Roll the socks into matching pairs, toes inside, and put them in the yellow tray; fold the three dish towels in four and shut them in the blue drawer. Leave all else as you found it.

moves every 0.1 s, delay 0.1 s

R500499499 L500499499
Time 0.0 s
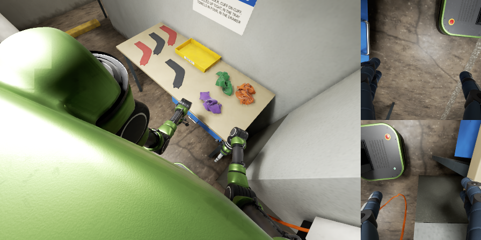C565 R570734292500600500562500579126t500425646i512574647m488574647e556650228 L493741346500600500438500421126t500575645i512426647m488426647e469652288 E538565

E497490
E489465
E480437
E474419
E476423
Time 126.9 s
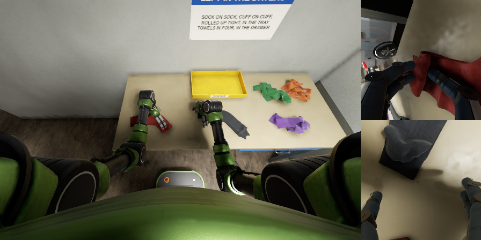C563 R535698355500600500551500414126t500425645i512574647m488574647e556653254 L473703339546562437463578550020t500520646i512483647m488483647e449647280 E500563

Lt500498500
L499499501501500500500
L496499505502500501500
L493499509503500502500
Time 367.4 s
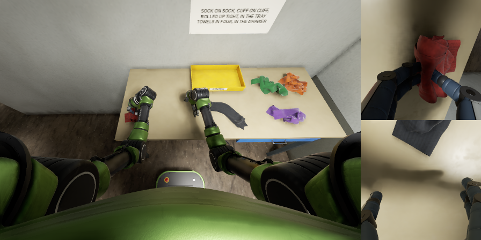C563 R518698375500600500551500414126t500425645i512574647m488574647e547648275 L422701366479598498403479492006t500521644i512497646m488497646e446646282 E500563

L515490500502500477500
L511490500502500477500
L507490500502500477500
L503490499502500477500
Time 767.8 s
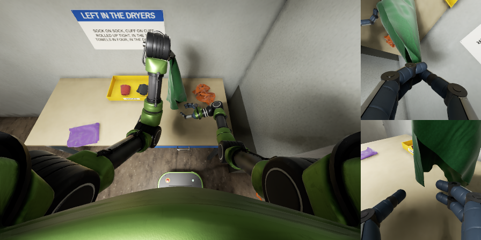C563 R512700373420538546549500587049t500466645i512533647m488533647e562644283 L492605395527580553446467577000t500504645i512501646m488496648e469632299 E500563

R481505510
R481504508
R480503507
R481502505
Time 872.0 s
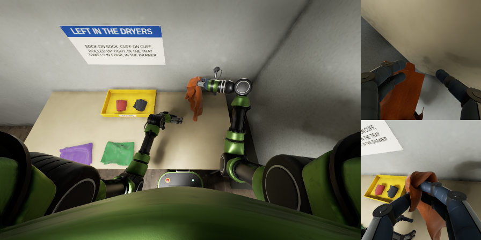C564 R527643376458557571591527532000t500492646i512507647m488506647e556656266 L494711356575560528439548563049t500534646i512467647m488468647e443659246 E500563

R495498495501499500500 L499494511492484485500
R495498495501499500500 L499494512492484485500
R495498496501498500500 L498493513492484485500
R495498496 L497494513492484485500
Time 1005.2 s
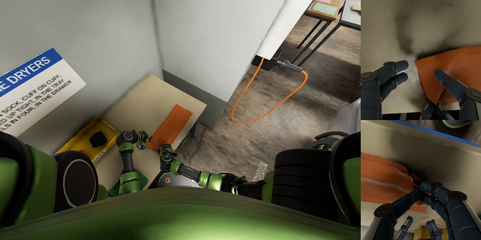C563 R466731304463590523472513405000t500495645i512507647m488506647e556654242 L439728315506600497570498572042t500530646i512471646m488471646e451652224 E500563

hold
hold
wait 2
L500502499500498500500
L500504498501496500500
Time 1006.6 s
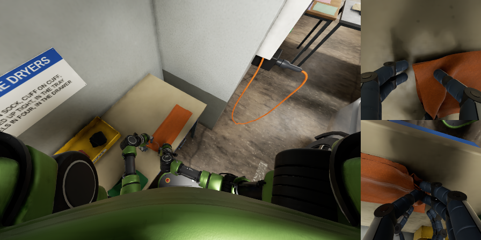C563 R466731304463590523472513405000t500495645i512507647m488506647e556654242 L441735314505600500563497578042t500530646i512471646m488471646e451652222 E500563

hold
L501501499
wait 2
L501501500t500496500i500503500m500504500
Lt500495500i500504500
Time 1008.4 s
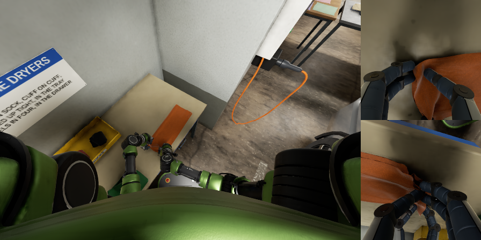C563 R466731304463590523472513405000t500495645i512507647m488506647e556654243 L442736316506600501563496578012t500513646i512482646m488485646e450652223 E500563

L503500501t500494500i500504500m500504500
L502500501t500494499i500504500m500505500
L502500501t500494499i500504500m500505500
Lt500494499i500504500m500505500
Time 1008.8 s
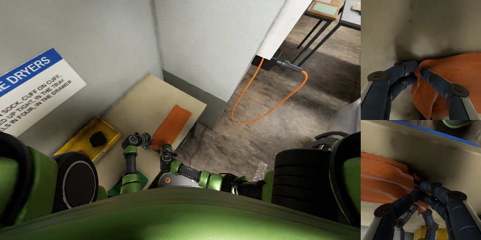C563 R466731304463590523472513405000t500495645i512507647m488506647e556654242 L442736316506600502563495578002t500507646i512487646m488489647e450652223 E500563

L501501501501500499500t500495500i500504500m500506500
Lt500499500i500505500
Li500506500m500502499
L501502500500500500500i500506500
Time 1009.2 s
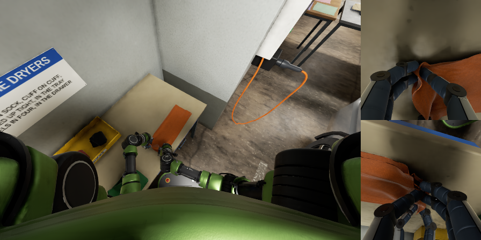C563 R466731304463590523472513405000t500495645i512507647m488506647e556654243 L443736317507600503563494578000t500506647i512489647m488490648e450652224 E500563

Li500507500
Li500507499
Li500507499
Lt500497499i500505499
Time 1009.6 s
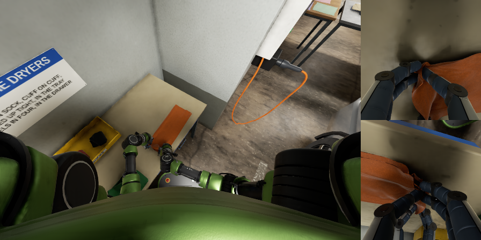C563 R466731304463590523472513405000t500495645i512507647m488506647e556654243 L443736317507600503563494578000t500507647i512493648m488489647e450652224 E500563

Lt500489495i500509496m500508497
Lt500480489i500515492m500515493
Lt500474484i500520489m500520490
L500501499t500475485
Lm500517492
hold
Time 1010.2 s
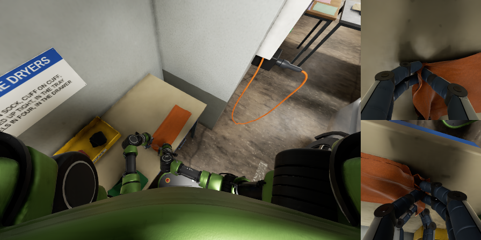C563 R466731304463590523472513405000t500495645i512507647m488506647e556654243 L443736317507600502563494578000t500505645i512493647m488493646e450652224 E500563

R501498499 L500499499
R501496500 L501495500499500500500
R501494500 L501489501498501500500
R502491501 L502483503497501499500
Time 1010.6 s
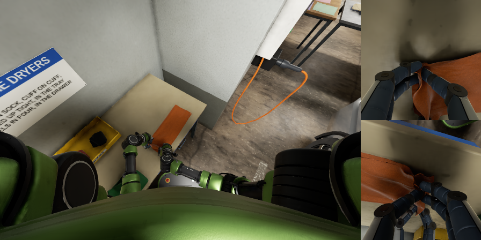C563 R466731304463590523472513405000t500495645i512507647m488505647e556654242 L443736317507600502563494578000t500505645i512493647m488494645e450652223 E500563

R503488502 L502479505497502499500
R504485503 L503476506497502499500
R505484504 L504474507496502499500
R505483505 L505474508496502500500
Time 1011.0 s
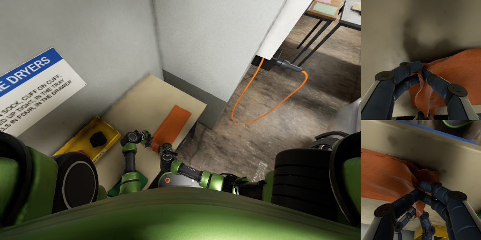C563 R466728305463590523472513405000t500495645i512507647m488506647e557654242 L443730318508600499564496577000t500505645i512494647m488494645e450652225 E500563

R506483506 L506475509496501500500
R506482508 L506476510
R507482509 L507477511
R508481510 L508478512
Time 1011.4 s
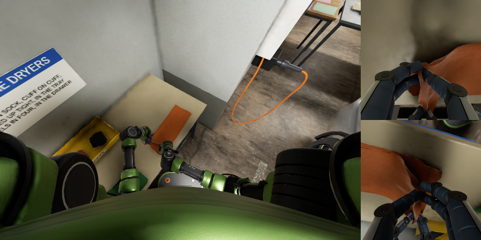C563 R468722307463590523472513405000t500495645i512507647m488506647e559654241 L445722321508600495565499576000t500505645i512494647m488494645e448653227 E500563

R509481512 L509478514
R511480514501500500500 L510479515
R511481516 L511480516
R512481517 L511482516
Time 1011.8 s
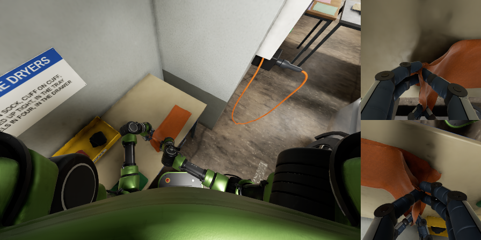C563 R471717310463590523472513405000t500495645i512507647m488506647e561654240 L447716325508600494565499576000t500505645i512494647m488494645e447653230 E500563

R511483516 L510485515
R510485513 L509488513
R507489509 L506491509
L504494505
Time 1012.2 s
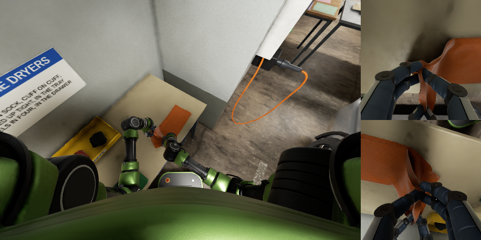C563 R474711315463590523472513405000t500495645i512507647m488506647e561654239 L450711330508600494565499576000t500505645i512494647m488494645e446654234 E500563

hold
R501498500
hold
hold
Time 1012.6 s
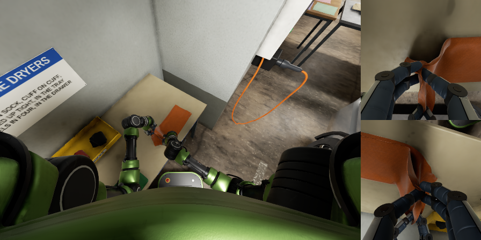C563 R475710317463590523472513405000t500495645i512507647m488506647e561654238 L451710331508600494565499576000t500505645i512494647m488494645e445654235 E500563

hold
R500500498 L500500499
R499502497 L499501497
R498504495 L498503495
R496506492 L496506491
R494508489 L495508489
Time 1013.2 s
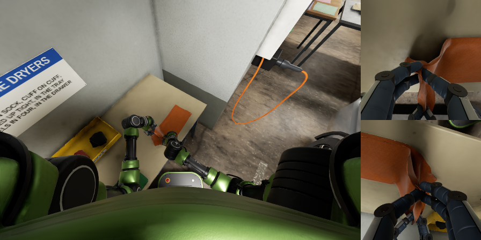C563 R475710316463590523472513405000t500495645i512507647m488505647e561654238 L451710331508600494565499576000t500505645i512494647m488494645e445654235 E500563

R493510488 L493511487
R492512487 L493512487
R492512487 L493513487
R492513486 L493514486
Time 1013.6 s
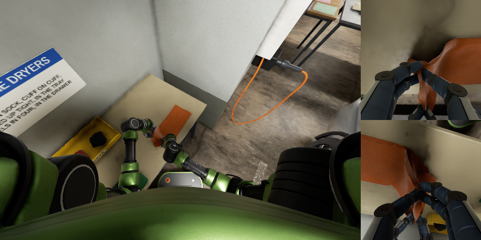C563 R473713313463590524472513405000t500495645i512507647m488506647e561654239 L449713328508600495565499576000t500505645i512494647m488494645e446654232 E500563

R493513486 L493514486
R493512487 L493514487
R494512487 L493514488
R494512488 L494515488
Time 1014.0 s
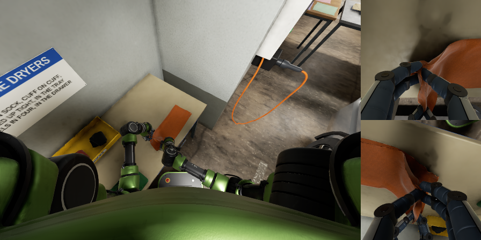C563 R470718309463590524472513405000t500495645i512507647m488506647e561654240 L447717324508600494565499576000t500505645i512494647m488494645e447653229 E500563

R494512488 L494516488
R495512489 L494516488501500501500
R495512489 L494516489
R496512489 L495516490501501502500
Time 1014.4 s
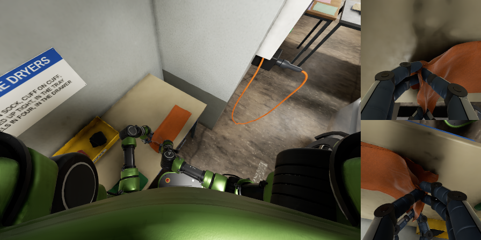C563 R468721306463590524472513405000t500495645i512507647m488506647e560654241 L444722321508600495565499576000t500505645i512494647m488494645e448653227 E500563

R496512490 L495517490501501502500
R496512490 L495517491501500502500
R497511490 L496517491502500502500
R497510491 L496516492
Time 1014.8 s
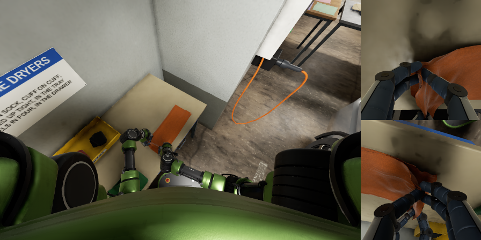C563 R466726303463590524472513405000t500495645i512507647m488505647e558654241 L443728317506600496565499576000t500505645i512494647m488494645e449652225 E500563

R498508492 L497513493501500502500
R499506494 L497511495
hold
L499503498501500501500
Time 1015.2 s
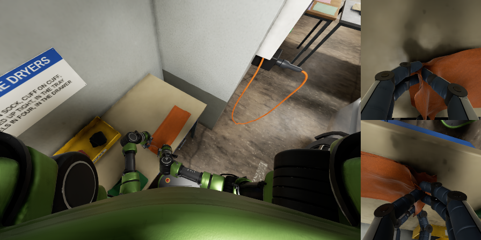C563 R466728301463590524472513405000t500495645i512507647m488505647e558654242 L442732316505600497565499576000t500505645i512494647m488494645e450652224 E500563

L500501499
hold
hold
hold
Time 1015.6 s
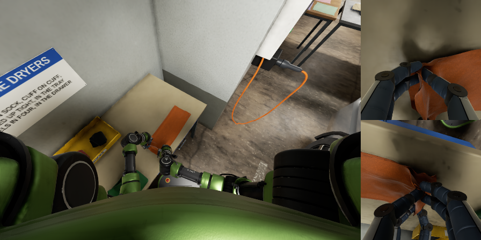C563 R465729301463590524472513405000t500495645i512506647m488505647e558654242 L442733315504600497565499576000t500505645i512494647m488494645e450652224 E500563

R501501498498500498500 L499499500499500498500
R500502497496501496500 L499499500497500496500
R499504496494501493500 L498499500495500492500
R498505496493502490500 L497498500493500490500
R497506496492502487500 L497498500492500487500
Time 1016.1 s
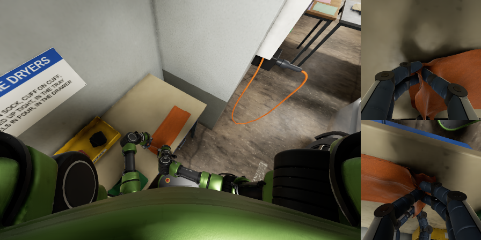C563 R465730300467592520471511405000t500495645i512506647m488505647e554654243 L441733315509599494565499576000t500505645i512494647m488494645e450653227 E500563

R496506495491502486500 L496498499491500486500
R496506495490502486500 L496498500491500486500
R496506495491502487500 L497498499491500486500
R497505496492502489500 L498497500493500488500
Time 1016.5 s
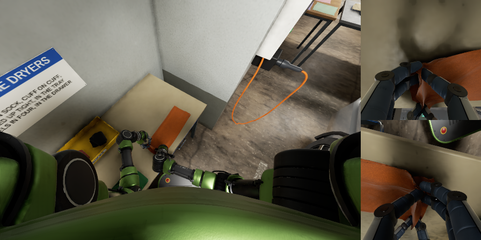C563 R464732299480597513471507405000t500495645i512506647m488505647e548654245 L441733315521597487565497576000t500505645i512494647m488494645e449654232 E500563

R498504496494502491500 L498497500494500490500
R500502497496501494500
hold
hold
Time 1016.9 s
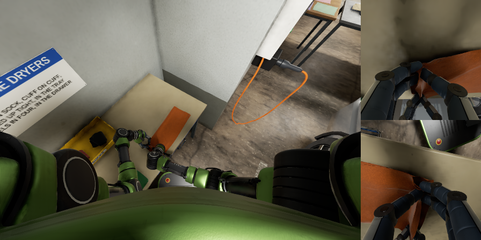C563 R463733298490599506469503405000t500495645i512506647m488505647e541653248 L441733314532593480564494576000t500505645i512494647m488494645e447654238 E500563

L500498500
hold
hold
R501500498t500522487i500482491m500481490
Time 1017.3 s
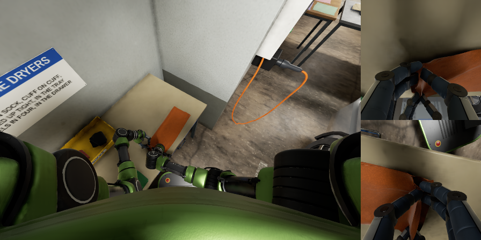C563 R463733298491599505469502405000t500495645i512506647m488505647e540653248 L441733314533592479564494576000t500505645i512494647m488494645e447654239 E500563

R501499498501500499500t500512492i500491494m500491494
R501498497t500491499i500510499m500510499
R501498497502500499500t500476501i500518500m500518500
R500498496502500499500t500473502i500522501m500521501
R499497497t500479501i500519501m500519501
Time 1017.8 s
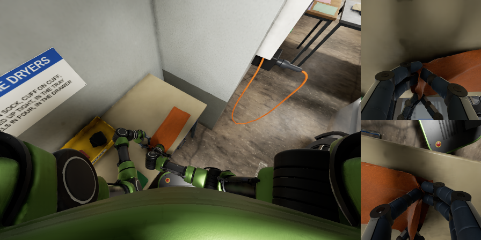C563 R464733297492600506469503405007t500488644i512513646m488512646e540653248 L440733314533592479564494576000t500505645i512494647m488494645e446654239 E500563

R499497497502500499500t500492500i500510500m500511500
R499497498
R499497498502501499500
R499497498502501499500
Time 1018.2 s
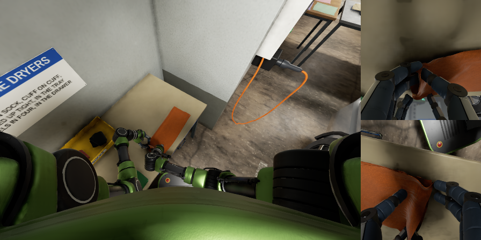C563 R463732297493599508469506405044t500469646i512530646m488530647e539653248 L440732315533592479564494576000t500505645i512494647m488494645e446654239 E500563

R500497497
R500497497502500499500
R500497497
R500497497502500499500
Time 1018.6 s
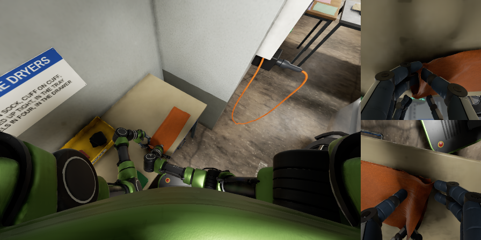C563 R463731296495599510469508405044t500469646i512530646m488530647e539653248 L440732315533592479564494576000t500505645i512494647m488494645e446654239 E500563

R499496497
R499496497502500499500
hold
R500497497502500499500
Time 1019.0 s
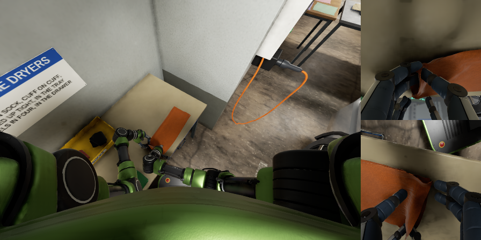C563 R462731296495599512469510405044t500469646i512530646m488530647e539653248 L440732315533592479564494576000t500505645i512494647m488494645e446654239 E500563

hold
hold
hold
hold
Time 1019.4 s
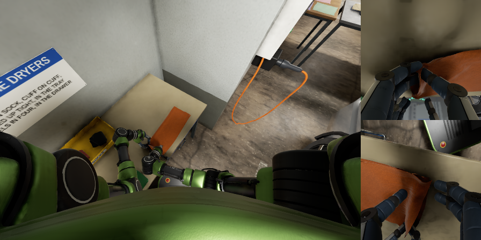C563 R462730295496599513469511406044t500469646i512530646m488530647e538653248 L440732315533592479564494576000t500505645i512494647m488494645e446654239 E500563

R500502500498502500500
R500504501497504499500
R499507503494506499500
R499508504493507498500
R499509504492507499500
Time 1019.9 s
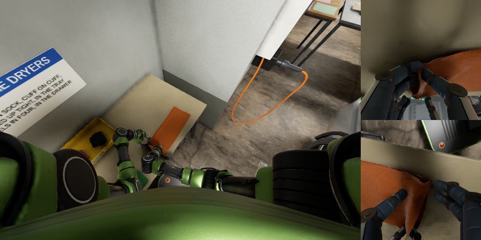C563 R462731295497599511466509406044t500469646i512530646m488530647e536652249 L440732315533592479564494576000t500505645i512494647m488494645e446654239 E500563

R500510502493505499500
R501510501495503500500
R502509500
R502507499498501501500
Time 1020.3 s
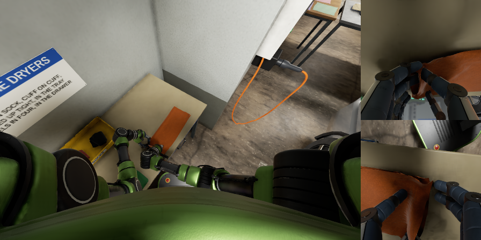C563 R462734296499600503461502408044t500469646i512530646m488530647e532651251 L440732315533592479564494576000t500505645i512494647m488494645e447654239 E500563

R501505499
R500503499499500501500
hold
hold
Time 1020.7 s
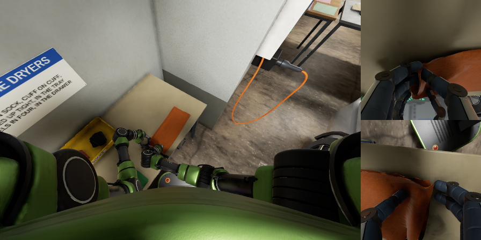C563 R462736297499600501460501408044t500469645i512530646m488530647e532651251 L440732315533592479564494576000t500505645i512494647m488494645e446654239 E500563

R501502499
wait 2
Rt500505500i500496500m500495500
R502502500
R502502501500500500500i500496500m500495500
Rt500505500i500496500m500495500
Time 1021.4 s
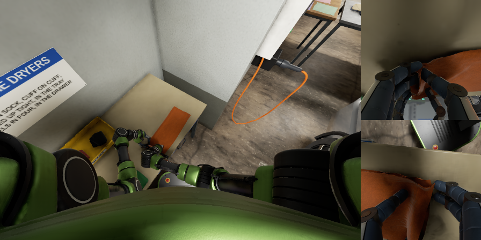C563 R462736297498600501460501408040t500471645i512528646m488527647e531651252 L440732315533592479564494576000t500505645i512494647m488494645e446654239 E500563

R502502501501500500500t500505500i500496500m500495500
Ri500496500m500495500
R502501501t500505500i500496500m500495500
R503501501t500504500i500496500m500495500
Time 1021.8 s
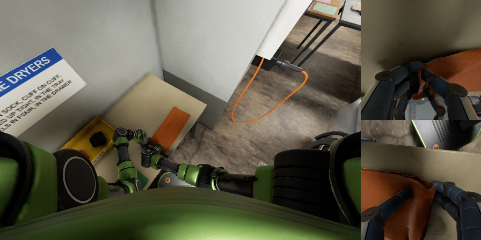C563 R462736298499600502460502408030t500476645i512524646m488521647e532651252 L440732315533592479564494576000t500505645i512494647m488494645e446654239 E500563

R503501501501500499500t500504500i500496500m500495500
R503501501t500504500i500496500m500495500
Rt500504500i500496500m500495500
R502501501501500500500t500504500m500495500
